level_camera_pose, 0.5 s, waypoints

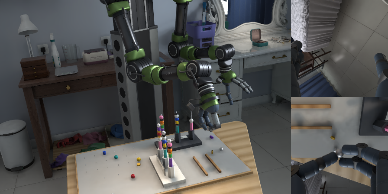R 196 567 1039, 1 100 -1, -34 1 94, 3, tips 0 -11 128, 12 12 131, -12 5 129. L 421 602 1430, 38 76 -53, -40 65 64, 126, tips 0 75 145, 12 -74 147, -12 -74 147. Base. Camera 670, -3 37 93, 100 9 0
R549642510501600499466501594003t500500500i500500500m500500500 L605651607538576447460565564126t500500500i500500500m500500500 B500500500

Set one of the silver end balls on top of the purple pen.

R522624517500600500486500599000t500503498i500497498 L605650607538576447460565564126
